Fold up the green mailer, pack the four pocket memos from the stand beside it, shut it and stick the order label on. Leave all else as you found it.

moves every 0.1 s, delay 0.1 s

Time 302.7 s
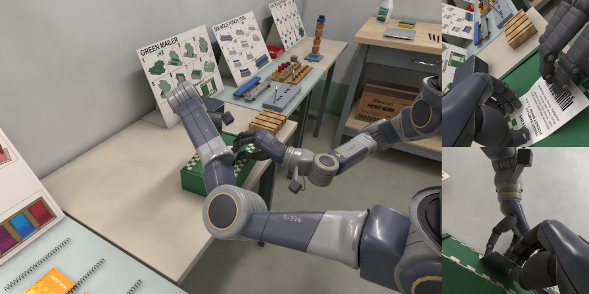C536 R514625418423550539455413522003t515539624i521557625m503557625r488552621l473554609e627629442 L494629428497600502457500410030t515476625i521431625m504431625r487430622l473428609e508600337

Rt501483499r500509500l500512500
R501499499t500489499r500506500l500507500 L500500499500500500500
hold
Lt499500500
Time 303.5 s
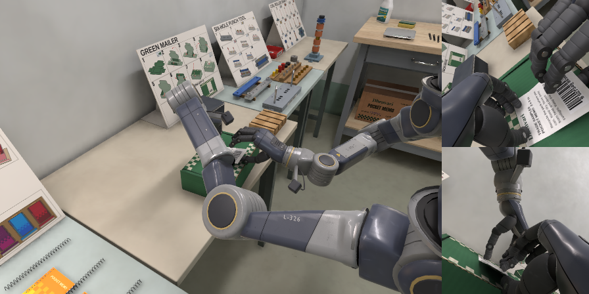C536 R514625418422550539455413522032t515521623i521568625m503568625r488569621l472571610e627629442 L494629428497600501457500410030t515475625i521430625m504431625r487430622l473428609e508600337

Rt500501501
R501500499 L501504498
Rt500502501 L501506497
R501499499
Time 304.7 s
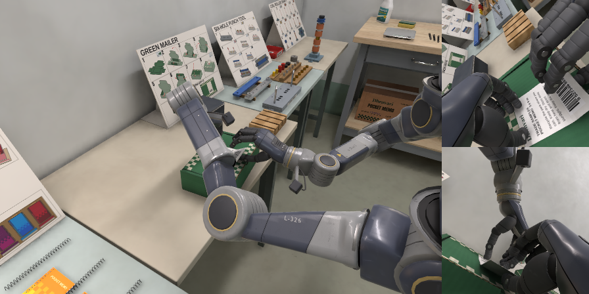C536 R514625418422550539455413522028t515525625i521568625m503568625r488569621l472571610e627629442 L495629428497600502456500410030t514476624i521431625m504431625r487430622l473428609e508600336

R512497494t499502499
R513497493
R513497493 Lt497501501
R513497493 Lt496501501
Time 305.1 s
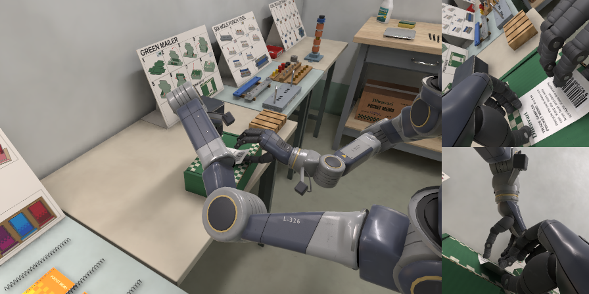C536 R518625416422550539455413522029t515524625i521568625m503568625r488569621l472571610e629629442 L495629428497600502457501410030t519476624i521431625m504431625r487430622l473428609e508601336

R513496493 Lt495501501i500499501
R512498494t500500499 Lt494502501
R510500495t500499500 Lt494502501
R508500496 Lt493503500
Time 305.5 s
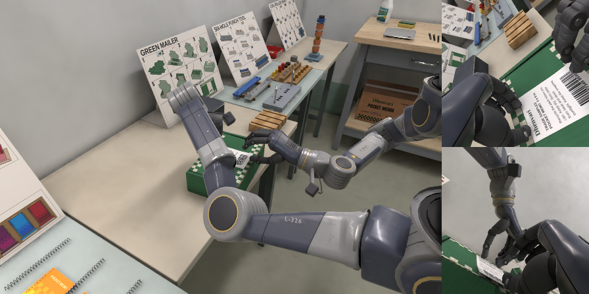C536 R523624413422550539456413522027t515527624i521568625m503568625r488569621l472571610e632628442 L495629427497600502457501410028t518474624i521431626m504431625r487430622l473428609e508601336

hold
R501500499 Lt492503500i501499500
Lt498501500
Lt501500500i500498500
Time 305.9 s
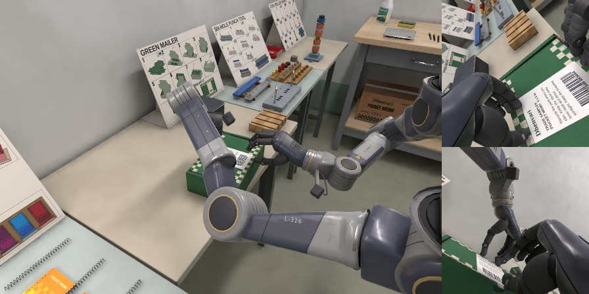C536 R525624413422550539455413522028t514525624i521568625m503568625r488569621l472571610e633628442 L495629428497600502457501410030t512477625i521432625m504431625r487430622l473428609e508601336

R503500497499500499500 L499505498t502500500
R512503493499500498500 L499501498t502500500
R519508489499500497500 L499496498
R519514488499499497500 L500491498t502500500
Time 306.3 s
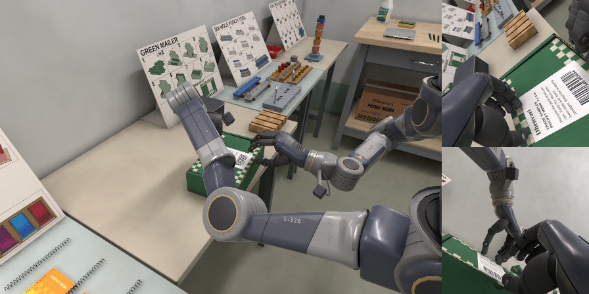C536 R528624411423551538454414523028t514526624i521568625m503568625r488569621l472571610e634627442 L495629428497600502457501410030t513476624i521430625m504431625r487430622l473428609e508600336

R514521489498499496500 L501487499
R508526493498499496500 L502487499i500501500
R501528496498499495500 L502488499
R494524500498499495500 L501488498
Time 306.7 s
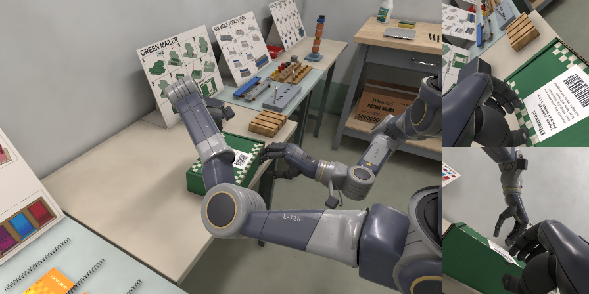C536 R534633407425556536449417524028t514526624i521568625m503568625r488569621l472571610e636626443 L495624427497600502457500410030t515476624i521430625m504431625r487430622l473428609e508599337

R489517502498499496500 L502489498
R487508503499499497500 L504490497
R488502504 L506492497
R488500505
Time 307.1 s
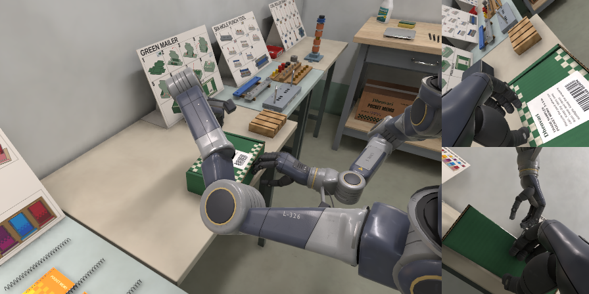C536 R529641408429562533444421526027t514526624i521568625m503568625r488569621l472571610e635627442 L495620427497600502457500410030t515476624i521431625m504431625r487430622l473428609e507597337

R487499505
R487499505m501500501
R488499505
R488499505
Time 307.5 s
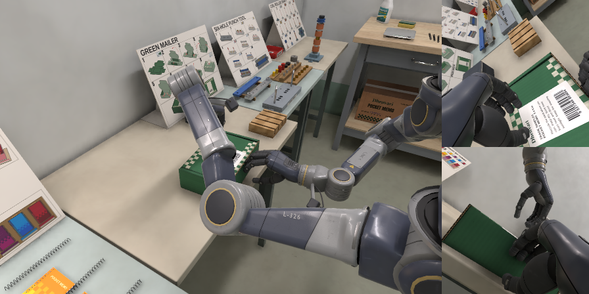C536 R524641411429562533444421526027t514526624i521568625m504568625r488569621l472571610e633628441 L496619427497600502457500410030t515476624i521431625m504431625r487430622l473428609e507597337

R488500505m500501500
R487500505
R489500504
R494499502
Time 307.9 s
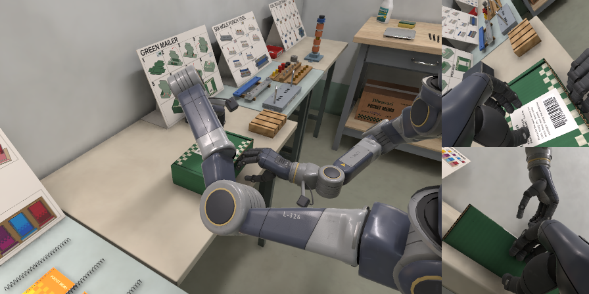C536 R518641413429562533444421526027t514525624i521568625m504568625r488569621l472571610e630630441 L496619427497600502457500410030t515476624i521431625m504431625r487430622l473428609e507597337

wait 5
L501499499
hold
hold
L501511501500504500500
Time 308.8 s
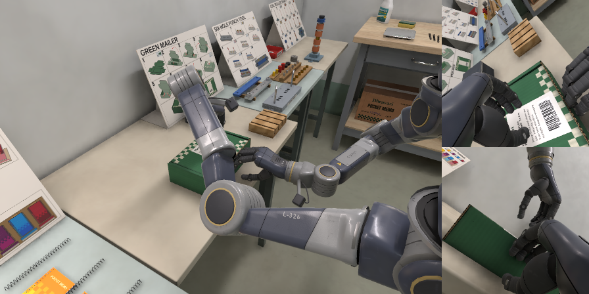C536 R517641414429562533444421526028t514525624i521568625m504568625r488569621l472571610e629630441 L496619427497600502457500410030t515476624i521431625m504431625r487430622l473428609e507597337

L502523503500506500500
L502523502500505500500
L501516501500503500500
L501512500
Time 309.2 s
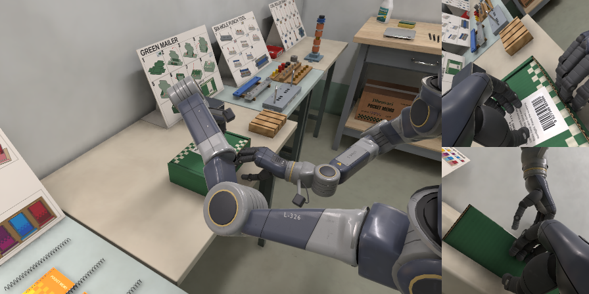C536 R517641414429562533444421526028t514525624i521568625m504568625r488569621l472571610e629630441 L497627428497600502451500413030t515476624i521431625m504431625r487430622l473428609e509599338

L501509499
L501505498
L500505498500500500500
hold
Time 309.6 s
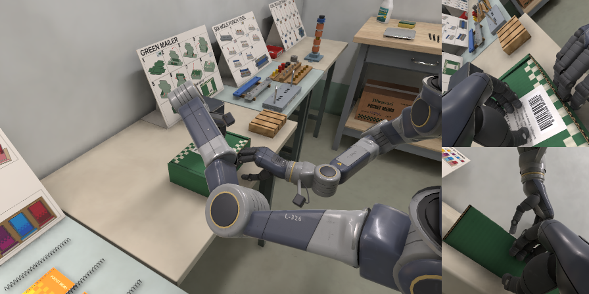C536 R517641414429562533444421526028t514525624i521568625m504569625r488569621l472571610e629630441 L497629428497600502450500413030t515476624i521431625m504431625r487430622l473428609e509600338

hold
L502505497i500499500
L504505496
L506505495
L506505495
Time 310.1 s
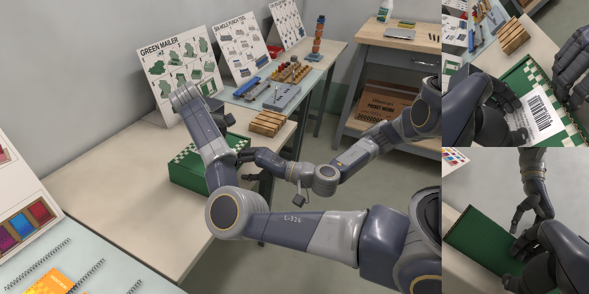C536 R517641414429562533444421526028t514525624i521568625m504568625r488569621l472571610e629630441 L498629428497600502450500413030t513475624i521431625m504431625r487430622l473428609e509601338

L505505496
Lt504500501
Lt505500501
hold
L502505498t506501501
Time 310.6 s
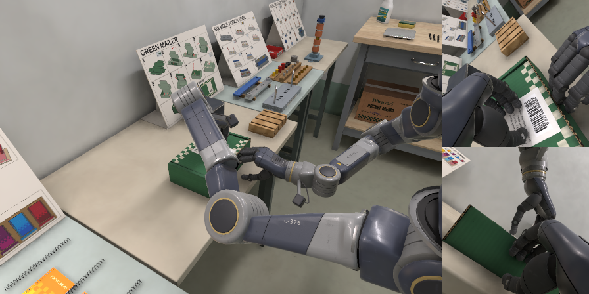C536 R517641414429562533444421526028t514525624i521568625m504568625r488569621l472571610e629630441 L499629427497600502450500413029t512475624i521431625m504431625r487430622l473428609e509602336

L506505496e498503495
L511505493t507501501
L512505491
L512505491t507501500
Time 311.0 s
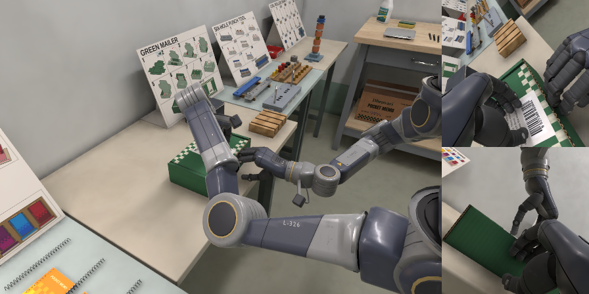C536 R517641414429562533444421526028t514525624i521568625m504568625r488569621l472571610e629630441 L501629426496600502450500413030t514475625i521430625m504431625r487430622l473428609e508603335

L513505492
L511504493
L503496497
L493487503
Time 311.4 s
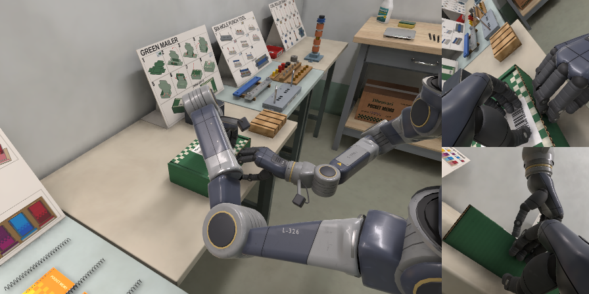C536 R517641414429562533444421526028t514525624i521568625m504568625r488569621l472571610e629630441 L506629423497600502450500413030t518475624i521430625m504431625r487430622l473428609e508606332

L482483509t499501500i500501500
L475487513t496500500
L472494516t495500500
L471500516
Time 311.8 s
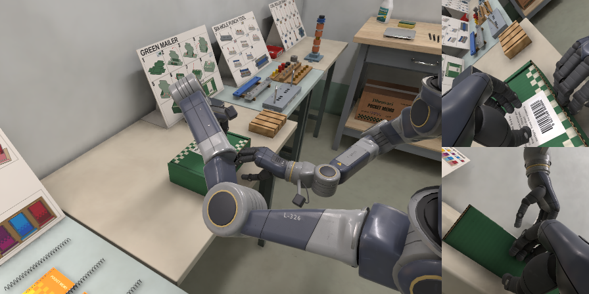C536 R517641414429562533444421526028t514525624i521568625m504568625r488569621l472571610e629630441 L497624428497600502450500413030t517476625i521431625m504431625r487430622l473428609e508599337

Rm499500500 L476507513
L483511508
L490513504
L497511500
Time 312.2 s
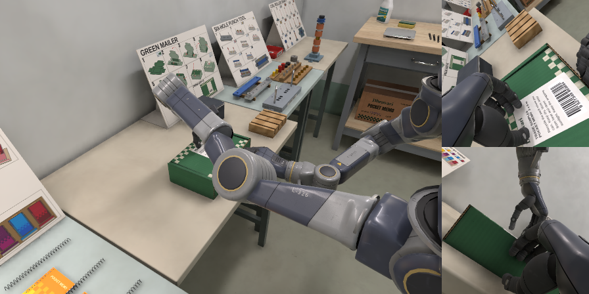C536 R517641414429562533444421526028t514525624i521568625m504568625r488569621l472571610e629630441 L487628434498600502450500413030t515476625i521431625m504431625r487430622l473428609e513588347

L504506497
Rm501500500 L510506493t500499500
L513506491
R500500499 L513506491
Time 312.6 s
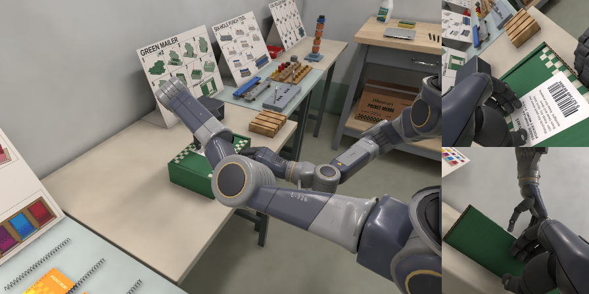C536 R517641414429562533444421526027t514525624i521568625m504568625r488569621l472571610e629630441 L489629433496600502450500413030t511476624i521431625m504431625r487430622l473428609e512590346

L513506491t505499500i500499500
L514506490t506500500
L514506490e495513487
L513505491t506501500
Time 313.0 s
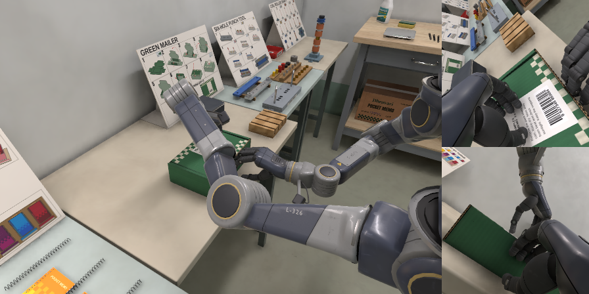C536 R517641414429562533444421526027t514525624i521568625m504568625r488569621l472571610e629630441 L494629430496600502450500413029t514475624i521431625m504431625r487430622l473428609e510598341

L513505491t505501501
L513505491
L509505493
Lt503501501i500499501
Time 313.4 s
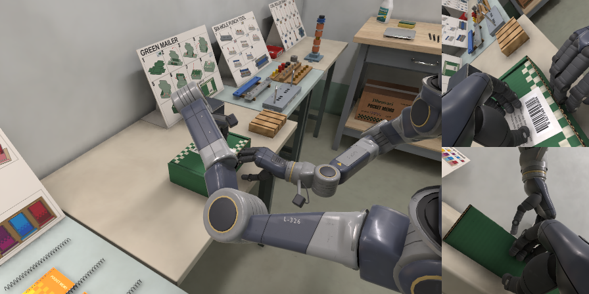C536 R517641414429562533444421526027t514525624i521568625m504568625r488569621l472571610e629630441 L499629427496600503450500413029t516475624i521431625m504431625r487430622l473428609e509601336

Lt503502501
hold
R502498499t501496500i500505500m500505500r500504500l500504500 L501503497500499500500t502506500i501495500m500496500r500496500l500496500
R512492497499499499500t501487500i500513500m500514500r500511500l500512500 L499488493502494499500t502517500i501485499m500488500r500489500l501490500
R523485497499498498500t500479500i500520500m500516500r500515501l500517500 L497471488503488498500t502528499i501474499m500484501r500485500l500481499
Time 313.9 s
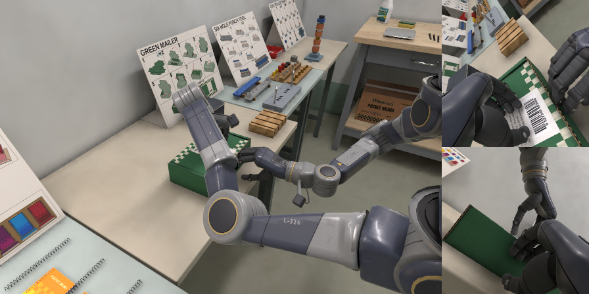C536 R517641414429562533444421526029t515525624i521569625m504569625r488570621l472572610e629630441 L499629427497600502451500413030t516475624i521431626m504430625r487430622l473427609e509602336

R527475500499498497500t500475500i500524500m500519501r500520501l500519497 L494462481505486498500t499527499i500474499m500480501r500480500l500478496
R526469506499498497500t500476499i500521500m500526500r500525501l501517494 L491463473505486498500t498523498i499479499m500478501r500477500l499480493
R524466513499498497500t500483499i500514500r500522499l500514494 L487469465504487497500t497512499i499490500m500480499r500482499l500490495
R521465520499498497500t500491499 L484474460504487498500t498505499r500490499l500493496
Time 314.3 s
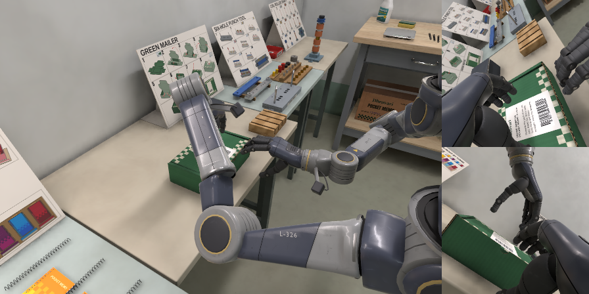C536 R527631415430565530440424525083t515497625i521597626m504594626r488594623l473594608e638622446 L496615419498600508468507405089t517507624i521399625m504406626r487406622l472402606e505604327

R520467525499498497500i500504499l499506497e532453516 L482478457503488498500i500498500r500494499e491505467
R519469529499498498500t500499500e537447511 L482481456503490498500r500496500e493504467
R518473533499498498500t500499500e542444502 L482485455503491498500
R517476536500499498500 L482487454502491498500
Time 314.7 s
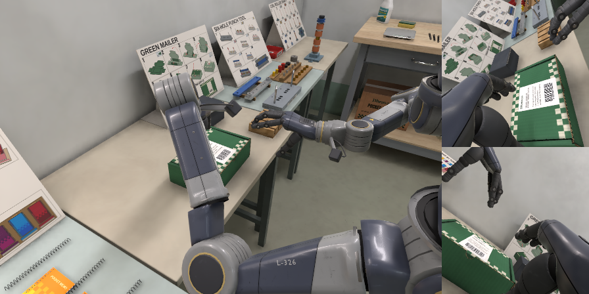C536 R536617425432568526436427525096t515488623i521604625m504606625r488607622l472604602e652602452 L488605402499599514486514402096t515512623i521396625m504394625r487394621l473398603e501606313

R517480539500499498500 L481488454502492499500l499498499
R515484538499499499500 L483491457502493499500
R510491523 L490496473501496499500
R504497507500500500500 L496498490
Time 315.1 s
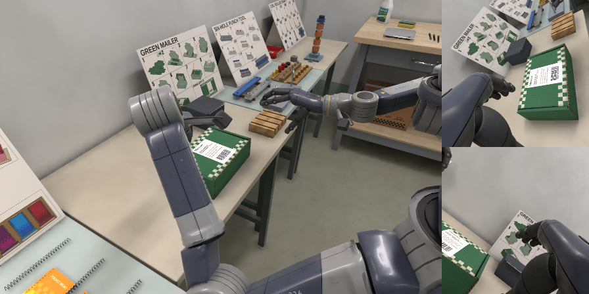C536 R544609442434571524434429524096t515488623i521605624m504606625r488607622l472604602e670582446 L480600383500598518499518402096t515512623i521396625m504394625r487393622l472396603e501610300

R500500501 L500500499499500500500
hold
hold
L501499499
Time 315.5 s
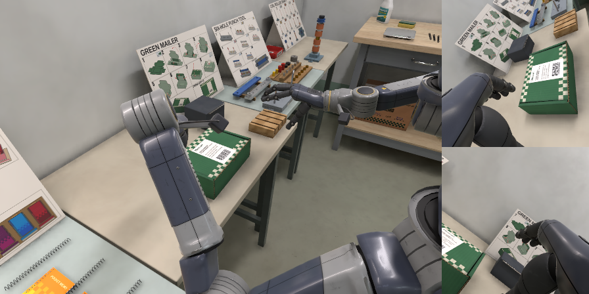C536 R544608444434571524433429524096t515488623i521605624m504606625r488607622l472604602e672580444 L479600380500598518501518402096t515512623i521396625m504394625r487393622l472396602e501610299

hold
hold
hold
hold
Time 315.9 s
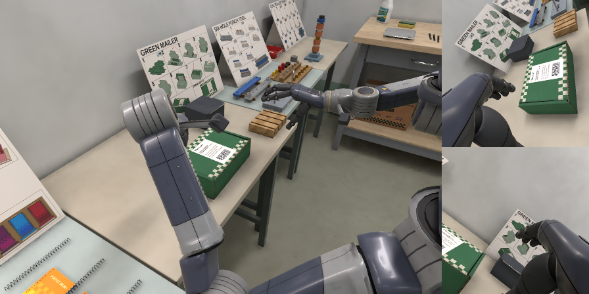C536 R544608444434571524434429524096t515488623i521605624m504606625r488607622l472604602e672581444 L479600380500598517500517402096t515512623i521396625m504394625r487393622l472396602e501610299

hold
hold
hold
hold
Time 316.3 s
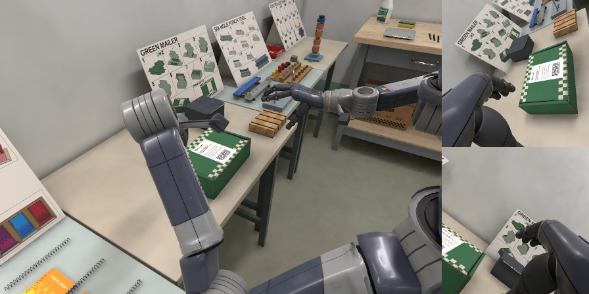C536 R544608444434571524434429524096t515488623i521605624m504606625r488607622l472604602e672581444 L479600380500598517500517402096t515512623i521396625m504394625r487393622l472396602e501610299

done
